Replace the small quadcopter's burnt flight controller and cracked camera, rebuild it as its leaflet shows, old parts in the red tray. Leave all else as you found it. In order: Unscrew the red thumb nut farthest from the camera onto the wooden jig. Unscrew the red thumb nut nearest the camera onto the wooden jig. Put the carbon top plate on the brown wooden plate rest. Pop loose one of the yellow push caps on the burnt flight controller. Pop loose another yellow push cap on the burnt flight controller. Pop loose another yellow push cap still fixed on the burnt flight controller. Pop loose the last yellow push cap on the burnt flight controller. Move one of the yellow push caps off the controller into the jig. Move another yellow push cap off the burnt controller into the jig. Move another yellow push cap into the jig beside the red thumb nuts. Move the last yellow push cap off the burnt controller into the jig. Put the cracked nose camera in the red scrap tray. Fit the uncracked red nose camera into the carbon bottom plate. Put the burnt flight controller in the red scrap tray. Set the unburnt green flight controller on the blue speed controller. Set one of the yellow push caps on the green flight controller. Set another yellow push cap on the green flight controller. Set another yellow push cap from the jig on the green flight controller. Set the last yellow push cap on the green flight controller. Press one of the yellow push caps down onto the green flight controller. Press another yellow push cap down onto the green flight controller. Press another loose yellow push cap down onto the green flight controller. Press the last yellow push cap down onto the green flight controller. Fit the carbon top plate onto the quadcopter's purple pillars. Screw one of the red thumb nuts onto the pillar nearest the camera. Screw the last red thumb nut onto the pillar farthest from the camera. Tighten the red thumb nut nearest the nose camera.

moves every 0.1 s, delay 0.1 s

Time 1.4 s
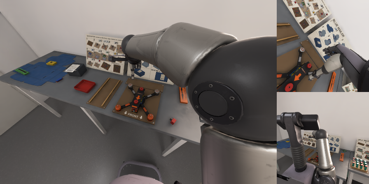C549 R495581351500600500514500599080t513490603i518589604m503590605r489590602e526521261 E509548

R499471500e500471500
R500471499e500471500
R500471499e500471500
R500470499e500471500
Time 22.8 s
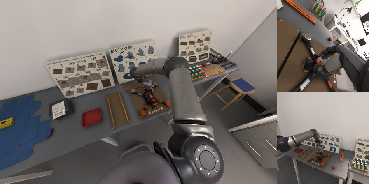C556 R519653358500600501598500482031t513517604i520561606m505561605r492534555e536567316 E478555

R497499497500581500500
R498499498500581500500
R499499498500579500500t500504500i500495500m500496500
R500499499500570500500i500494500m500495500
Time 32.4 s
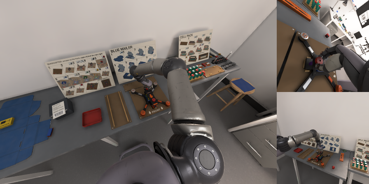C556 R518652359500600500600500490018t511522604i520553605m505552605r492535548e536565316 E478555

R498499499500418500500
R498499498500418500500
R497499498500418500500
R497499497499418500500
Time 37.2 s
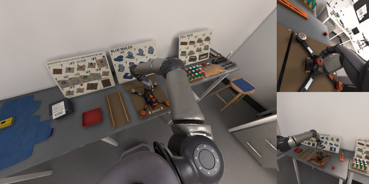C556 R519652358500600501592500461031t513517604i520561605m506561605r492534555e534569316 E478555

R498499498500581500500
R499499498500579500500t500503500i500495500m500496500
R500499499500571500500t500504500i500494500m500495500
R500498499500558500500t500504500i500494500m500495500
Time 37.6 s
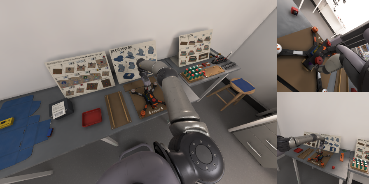C556 R518652358500600500529500404030t513518604i520560606m506560605r492534555e533581316 E478555

R500498499500538500500t500503500i500494500m500495500
R499498498500521500500t500499500i500494500m500495500
Ri500494500m500495500
Rt501499500i499499499m500495500
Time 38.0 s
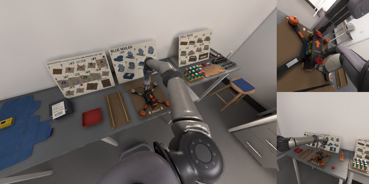C556 R518652358500600500479500402021t512520604i520553606m506554605r492534555e539582316 E478555

R500499499t501505499i499497498m499499499
Rt502512498i499495498m499498498r500500498
Rt502517496i499492498m499495497
Rr500500497
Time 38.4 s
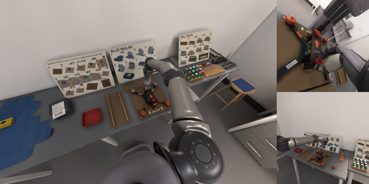C556 R518652358500600500476500403020t512520604i520552605m505552605r492534555e540581316 E478555

R499499499500492500500i498491498m500493498
R499499499500480500500r500500498
R499499499500462500500r500500498
R500499499500444500500
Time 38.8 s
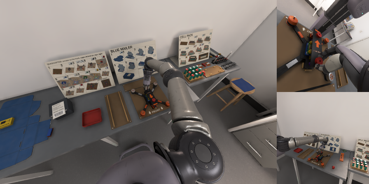C556 R518652358500600500483500401018t512521604i520552606m505552605r492534552e539582316 E478555

R500499499500430500500t500510498i499493497m500497498r500500498
R500499500500422500500t500511498i499492497r500500498
R500499500500419500500t500513497m500496498r500501498
R500499500500418500500t500514496i499491497m500495498e503459499
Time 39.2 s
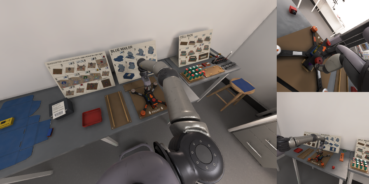C556 R518652358500600500547500412018t513521604i520552606m505551605r492534549e533579317 E478555

R499499500500418500500r500501499
R499499500499418499500r500501499
R499499500499418499500
R498499499499418500500
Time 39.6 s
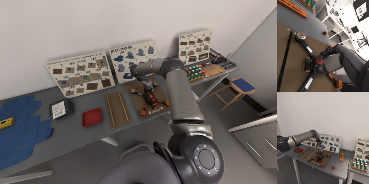C556 R518652358500600501598500479018t511521604i521552606m505552605r492535548e535566316 E478555

R498499499499418500500
R498499498499418500500
R497499498500418500500
R497499497499418501500e549484483
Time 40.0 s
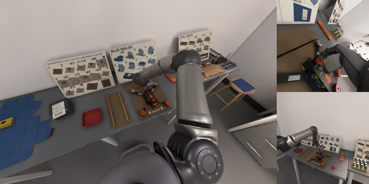C556 R519652359500600500578500562018t511521604i520552605m505552605r492535547e544556313 E478555

R497499497499418501500
R497499496499418500500
R497499496500418500500
R498499496500418500500
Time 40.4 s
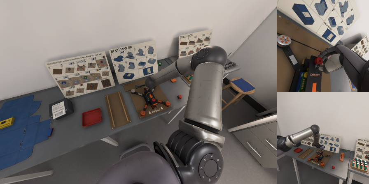C556 R518652359500600499502501600018t511521604i521552605m505552605r492535547e558551308 E478555

R499499496500418500500
R499499496500418500500
R500499496500418500500e495521510
R501499496499418500500
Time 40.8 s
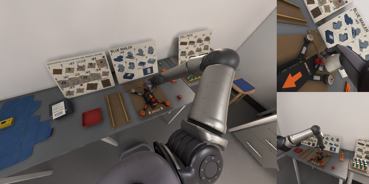C556 R517652359500600501424500565018t511521604i520551605m505552605r492535547e564552306 E478555

R501499497499418500500
R501499497499418500500
R502499497499418500500
R501499497499418500500
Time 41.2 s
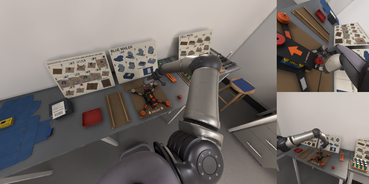C556 R518652358500600501401500483018t511521604i521552605m505551605r492535547e558561311 E478555

R501499498499418500500
R500499498499418499500
R500499498499424499500t501506499i499495499m500497499
R500499499499435499500t500499500i500499500m500499500
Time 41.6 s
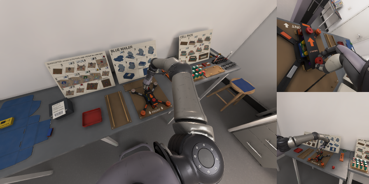C556 R518652358500600501451501413018t511522604i521552606m505552605r492535547e542574316 E478555

Rt500498500i500501500m500501500
R500499499499491500500t500497500i500503500m500503500
R500499499500524500500t500497500i500504500m500504500
R500499499500552500500t500496500i500508499m500507500r500499502
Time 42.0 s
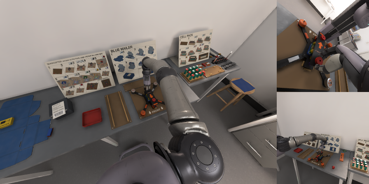C556 R518652358500600500502500400022t511519604i521554606m505554605r492535547e531579317 E478555

R499499499500569500500t501499500i499506499r500499504
R499498498500578500500r500499505
R498498498500581501500r500499505e558459488
R498497498500582501500
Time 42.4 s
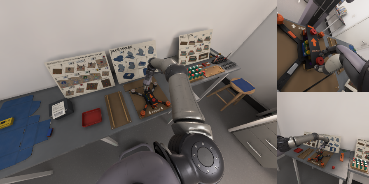C556 R518652358501600501444501417031t512517604i520561605m505560605r492534551e543573316 E478555

R498498498500583501500r500500502
R498498498500583501500
R499498497500583501500r500500501
R499498497500583502500
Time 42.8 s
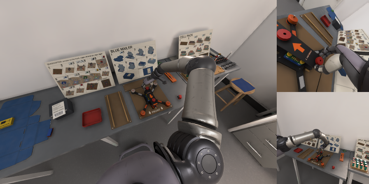C556 R518652358501600501400501490031t512517604i520562605m505561605r492534555e559560310 E478555

R500498498500582501500
R501499499500582500500e502483492
R502499499500582499500
R503499498500582499500
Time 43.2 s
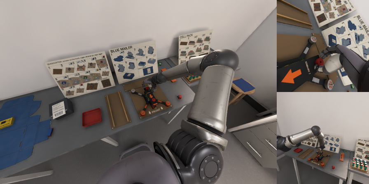C556 R517652358499600500429500571031t512517604i520562605m505561605r492534555e564552306 E478555

R503499498500582498500
R502499498501582498500
R501499498501582498500
R500500498501582498500
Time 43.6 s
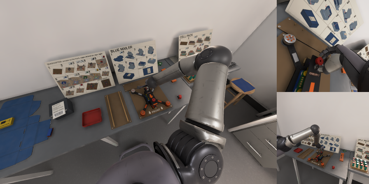C556 R518652359499600499510501599031t512517604i520562605m505561605r492534555e557551308 E478555

R499500498500581499500
R498500498500581499500
R496500497500581500500
R496500497500582500500
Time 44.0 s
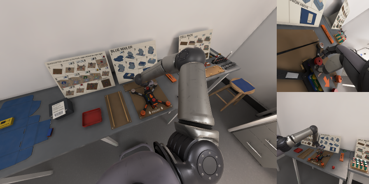C556 R519652359500600500583500556031t512517604i520562605m505561605r492534555e543555313 E478555

R496499497500582500500
R497499497499582500500
R497499497499581500500
R498500497499581500500
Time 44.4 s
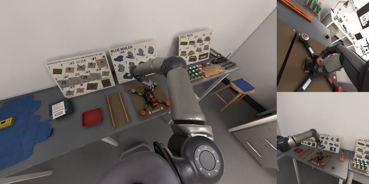C556 R519652359500600501596500471031t512517604i520562605m505561605r492534555e534567316 E478555

R498499497500581500500
R498499498500581500500
R499499498500575500500t500504501i500496501m500495500
R500499499500565500500
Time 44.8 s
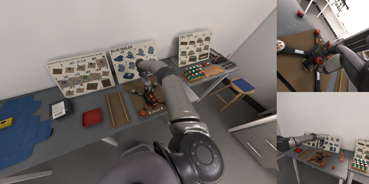C556 R518652358500600500539500408031t512517604i520562605m505561605r492534555e532579316 E478555

R500498499500548500500t500504500i500495500m500495500
R500498499500529500500t500501500i500493500m500495500
Ri500493500m500495500
Ri500494500m500495500
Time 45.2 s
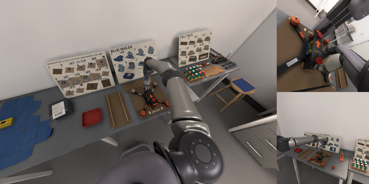C556 R518652358500600500481500402023t511520605i520556606m505555605r492534555e539581316 E478555

Rt501503499i500498499m500499499
Rt502509498i499496498m500497498r500500499
Rt502515497i499494498m500495498r500500498
R500499499500493500500t502517496i499492498m500493497r500500497
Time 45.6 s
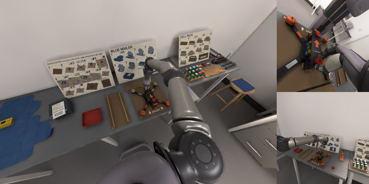C556 R518652358500600500477500403020t511520604i520553606m505553605r492534555e540581316 E478555

R500499499500480500500t502515496
R499499498500462500500t502515496i498491497m499492497r500500498
R500499499500443500500r500500498
R500498499500430500500r500500498
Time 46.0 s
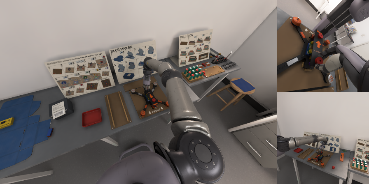C556 R518652358500600500493500400018t512521604i520552606m506552605r492534552e537582316 E478555

R500498499500423500500
R500498500500420500500t500511498i499493498m500497499r500500498
R500498500500418500500t500512497m500496498r500500498
R499498500500418499500t500514496i499492497m500495498r500501498
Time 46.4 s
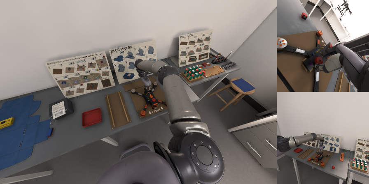C556 R518652358499600500565501424018t513521605i520553606m505551605r492534550e533576317 E478555

R499499500500418499500t500515496i499491497m500494497
R499499500500418499500
R498498499499418500500r500501499
R498498499499418500500
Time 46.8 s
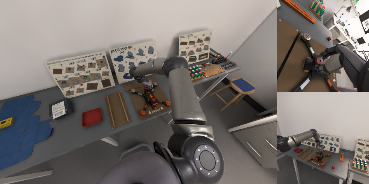C556 R519652359500600501600500501018t511522604i520553606m505552605r492535548e537563316 E478555

R498499498499418500500
R498499498499418500500
R497499498500418500500
R497499497500418500500
